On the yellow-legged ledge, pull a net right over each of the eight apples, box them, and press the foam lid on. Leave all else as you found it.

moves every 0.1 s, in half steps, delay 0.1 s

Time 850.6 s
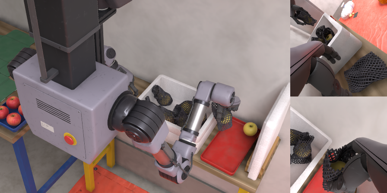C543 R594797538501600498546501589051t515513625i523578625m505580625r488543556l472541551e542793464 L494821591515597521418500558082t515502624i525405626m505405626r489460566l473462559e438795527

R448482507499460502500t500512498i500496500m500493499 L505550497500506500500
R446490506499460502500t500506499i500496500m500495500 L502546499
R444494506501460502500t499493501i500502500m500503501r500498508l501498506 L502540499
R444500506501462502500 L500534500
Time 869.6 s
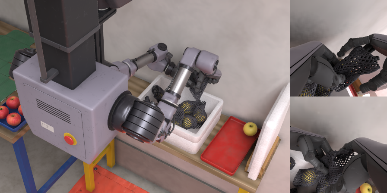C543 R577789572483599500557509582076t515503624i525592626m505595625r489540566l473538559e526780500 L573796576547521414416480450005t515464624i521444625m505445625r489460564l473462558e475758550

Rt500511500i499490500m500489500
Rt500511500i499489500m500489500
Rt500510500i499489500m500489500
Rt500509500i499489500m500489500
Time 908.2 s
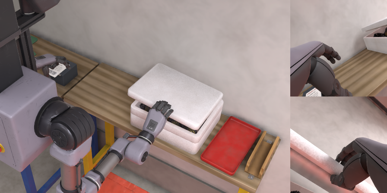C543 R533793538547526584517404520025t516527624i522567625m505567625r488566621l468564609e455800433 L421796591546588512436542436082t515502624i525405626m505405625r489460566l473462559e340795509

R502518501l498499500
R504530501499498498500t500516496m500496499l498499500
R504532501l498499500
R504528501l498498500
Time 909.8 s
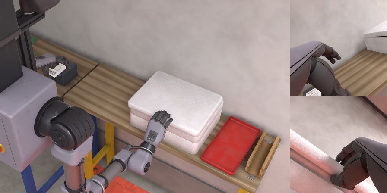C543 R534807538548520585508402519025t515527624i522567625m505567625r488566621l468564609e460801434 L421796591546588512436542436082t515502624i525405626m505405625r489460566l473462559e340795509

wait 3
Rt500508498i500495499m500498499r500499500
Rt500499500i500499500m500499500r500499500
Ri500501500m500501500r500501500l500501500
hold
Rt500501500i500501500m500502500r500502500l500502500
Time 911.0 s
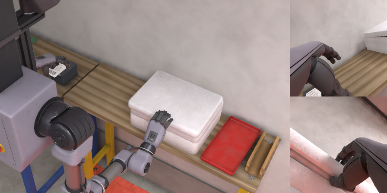C543 R534808538548520585508402519038t515521624i523574626m505574625r487573621l467571609e460801435 L421796591546588512436542436082t515502624i525405626m505405625r489460566l473462559e340795509

Ri501506500l498508500
Rt500497500i500502500l499505500
hold
Ri500499500
R499500498
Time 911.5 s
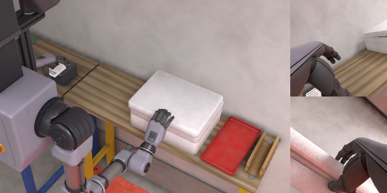C543 R534808538548520585508402519051t515514624i523580626m505580625r486579621l465580609e460801435 L421796591546588512436542436082t515502624i525405626m505405625r489460566l473462559e340795509

R495500494
R493500488
R489500482
R488500478
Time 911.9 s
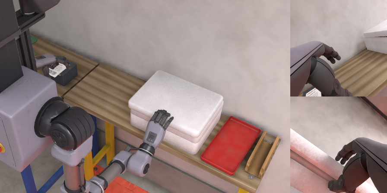C543 R533808536548520585508402519051t515514624i523579626m505580625r486579621l465580609e458801432 L421796591546588512436542436082t515502624i525405626m505405625r489460566l473462559e340795509

R487494479498502501500
R491484487494502505500
R497474497491504508500
R503468505488506511500
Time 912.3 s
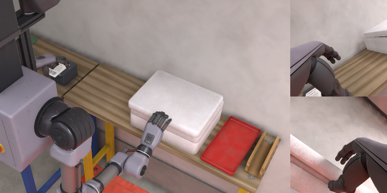C543 R531805533549525584511403522051t515514624i523579626m505580625r486579621l465580609e455800428 L421796591546588512436542436082t515502624i525405626m505405625r489460566l473462559e340795509

R505472510489504509500
R506482514494502505500
R510494516
R510500516
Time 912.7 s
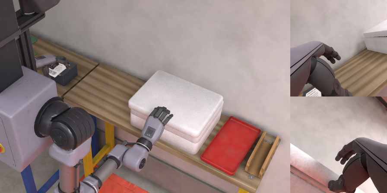C543 R532801535549531582516405526051t515514624i523579626m505580625r486579621l465580609e454800430 L421796591546588512436542436082t515502624i525405626m505405625r489460566l473462559e340795509

R509502513
R507502512
R507500512
R507500512
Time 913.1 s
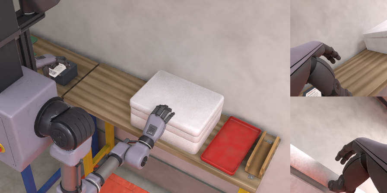C543 R534802538549531582516405526051t515514624i523579626m505580625r486579621l465580609e455800432 L421796591546588512436542436082t515502624i525405626m505405625r489460566l473462559e340795509

R505500510
R506500508
hold
R501500502
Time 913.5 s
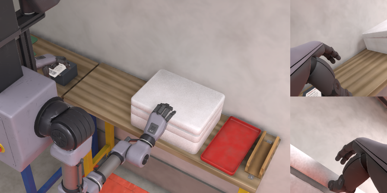C543 R535801540549531582516405526051t515514624i523579626m505580625r486579621l465580609e457801434 L421796591546588512436542436082t515502624i525405626m505405625r489460566l473462559e340795509

hold
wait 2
R496496493t500497500i500504500m500503500r500504500l499503500
R493490488t500493500i501507500m500507500r499507500l499507500
R492472485t500490500i501510500m500510500r499510500l499506501
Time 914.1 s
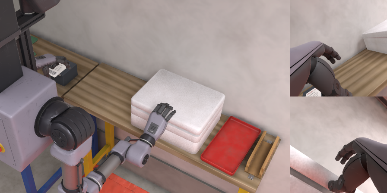C543 R534801538549531581516405527057t515511624i524583626m505583625r486583621l464584609e456800433 L421796591546588512436542436082t515502624i525405626m505405625r489460566l473462559e340795509

R493452488t500489500i501510500m500511500r499510500l499506500
R496434493497502503500t500492500i501508500m500508500r499508500l499504499
R499428496494502505500l499505498
R507446504489504507500
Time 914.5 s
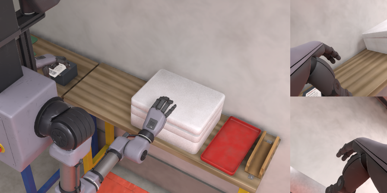C543 R533789537549533580518406528079t514500624i525594626m505594625r485594622l463589609e453800431 L421796591546588512436542436082t515502624i525405626m505405625r489460566l473462559e340795509

R513472512486504510500
R516484517484504512500
R514488515484504512500e530504511
R511494512487504509500e538502499
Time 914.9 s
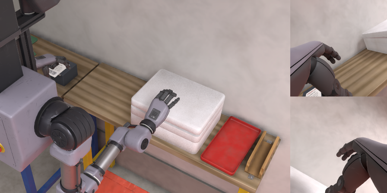C543 R536785539549544575525410536080t514500624i525594626m505594625r485594622l463590609e455800434 L421796591546588512436542436082t515502624i525405626m505405625r489460566l473462559e340795509

hold
hold
hold
hold
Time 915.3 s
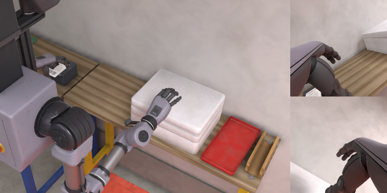C543 R537785540548549573528413540080t514500624i525594626m505594625r485594622l463590609e459801434 L421796591546588512436542436082t515502624i525405626m505405625r489460566l473462559e340795509

hold
R516492503499506504500
R536486507496514507500
R559482514490522512500
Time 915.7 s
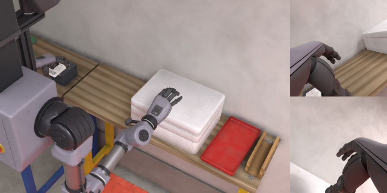C543 R540784540550550570532414539080t514500624i525594626m505594625r485594622l463590609e461801436 L421797591546588512436542436082t515502624i525405626m505405625r489460566l473462559e340795509

R569486519484526518500
R566494524480524523500
R559502526476522524500
R545510530473514525500
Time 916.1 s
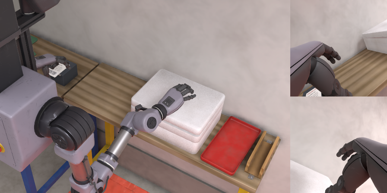C543 R553783544552566555550425543080t514500624i525594626m505594625r485594622l463590609e468800450 L421796591546588512436542436082t515502624i525405626m505405625r489460566l473462559e340795509

R535514536471510527500
R524520539471504527500
R513520540471498527500
R505520539471492527500
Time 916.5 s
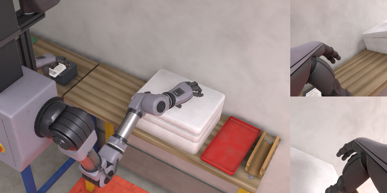C543 R558787551539584538564445554080t514500624i525594626m505594625r485594622l463590609e476795464 L421796591546588512436542436082t515502624i525405626m505405625r489460566l473462559e340795509

R498518541470490524500
R492516539470488522500
R486514538472484523500
R483510535472482523500
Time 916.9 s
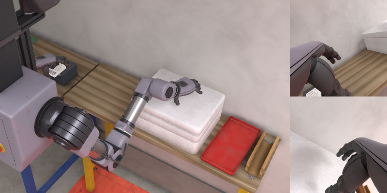C543 R556792558521595522566470569080t514500624i525594626m505594625r485594622l463590609e483788477 L421796591546588512436542436082t515502624i525405626m505405625r489460566l473462559e340795509

R482506530473480521500
R479502529473478519500
R475498526475478520500
R479496521480482517500
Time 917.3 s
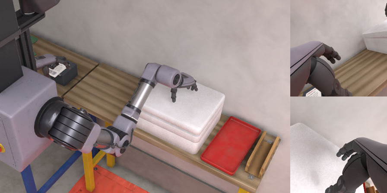C543 R552792564505600505557493582080t514500624i525594626m505594625r485594622l463590609e488780486 L421796591546588512436542436082t515502624i525405626m505405625r489460566l473462559e340795509

R484496512486486512500
R492498506
R498498501
R500500500500500500500
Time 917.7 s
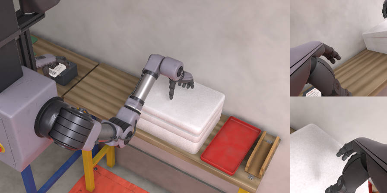C543 R549792565499600499552502585080t514500624i525594626m505594625r485594622l463590609e490777490 L421796591546588512436542436082t515502624i525405626m505405625r489460566l473462559e340795509

hold
R500502500
R500518500
R500536500
R501542498
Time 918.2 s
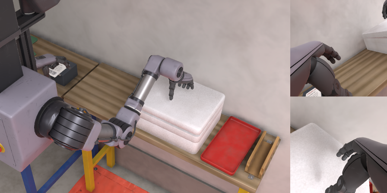C543 R549794565499600499552502585080t514500624i525594626m505594625r485594622l463590609e490777490 L421796591546588512436542436082t515502624i525405626m505405625r489460566l473462559e340795509

R501536498
R500526500
R499522502
R498520499498500501500
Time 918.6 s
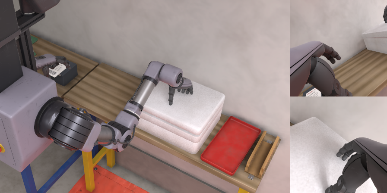C543 R549801565499600499552502585080t514500624i525594626m505594625r485594622l463590609e489780487 L421796591546588512436542436082t515502624i525405626m505405625r489460566l473462559e340795509

R499518498495500503500
R499516498495500503500
R497522495493500504500
R496526493
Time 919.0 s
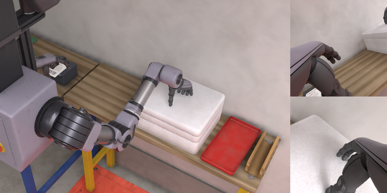C543 R549803566498600498552503585079t514500624i525594626m505593624r485594622l463590609e489779487 L421796592546588512436542436082t515502624i525405626m505405625r489460566l473462559e340795509

R496530493492500506500m500502501
hold
R495528490m500503502
hold
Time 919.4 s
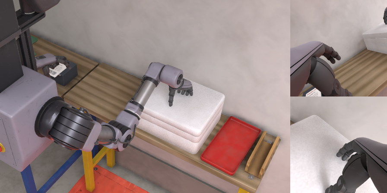C543 R549803566498600498552503586079t514500624i525594626m505593624r485594622l463590609e489779487 L421796592546588512436542436082t515502624i525405626m505405625r489460566l473462559e340795509

hold
R496522493493500504500
R495512494495500503500m500504502
R497492495498500501500
R497468495500502500500m500504502
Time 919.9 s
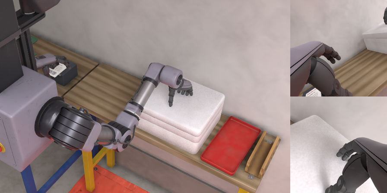C543 R549803565499600498551502586080t514500624i525594626m505594625r485594622l463590609e489780487 L421797591546588512436542436082t515502624i525405626m505405625r489460566l473462559e340795509

R495442490502502501500
R487426479m500498499
R472432454m500497499
R461442436
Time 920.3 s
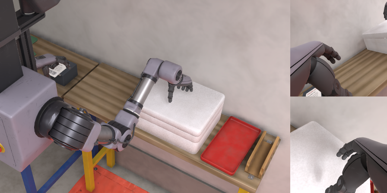C543 R548793563499600499552501585081t514500624i525594626m505597626r485594622l463590609e489779488 L421796591546588512436542436082t515502624i525405626m505405625r489460566l473462559e340795509

R461460436
R471470451
R485484474
R495494490
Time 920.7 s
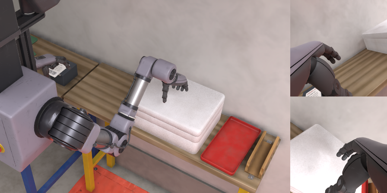C543 R541784551499600499552501585080t514500624i525594626m505595626r485594622l463590609e486783484 L421796591546588512436542436082t515502624i525405626m505405625r489460566l473462559e340795509

hold
hold
hold
hold
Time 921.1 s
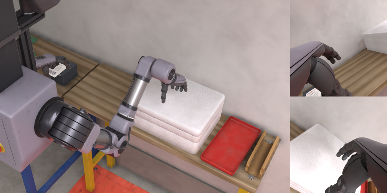C543 R540783550498600499552502585080t514500624i525594626m505595626r485594622l463590609e485783484 L421796591546588512436542436082t515502624i525405626m505405625r489460566l473462559e340795509

hold
hold
hold
hold
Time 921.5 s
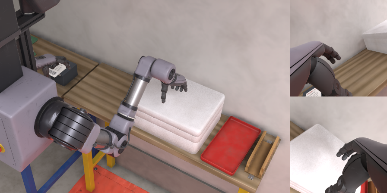C543 R540783550498600499552502585080t514500624i525594626m505595626r485594622l463590609e485783484 L421796591546588512436542436082t515502624i525405626m505405625r489460566l473462559e340795509

hold
hold
hold
hold
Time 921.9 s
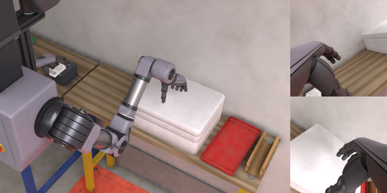C543 R540783550498600499552502585080t514500624i525594626m505595626r485594622l463590609e485783484 L421796591546588512436542436082t515502624i525405626m505405625r489460566l473462559e340795509

done
